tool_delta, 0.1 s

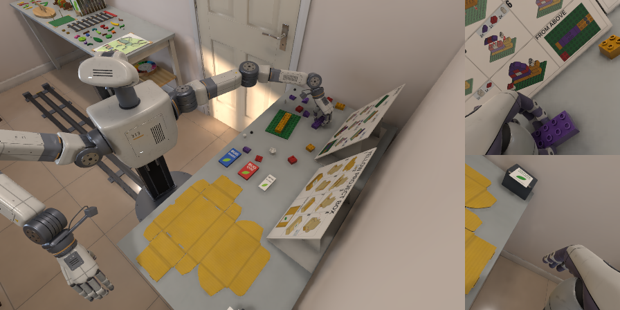R -420 800 189, 0 100 0, 66 0 -75, 96, tips 15 -12 123, 21 106 124, 4 106 125, -13 107 122, -28 104 102. L 443 910 953, 0 100 0, -69 0 72, 26, tips 15 -24 124, 23 -65 126, 6 -65 125, -10 -40 65, -21 -39 58. Base. Camera 930, -2 78 63, 100 2 0

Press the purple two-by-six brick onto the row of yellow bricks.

R500500500 L518520481500501495484t505458482i498520492m499520490r500500497l501500498 B500500500
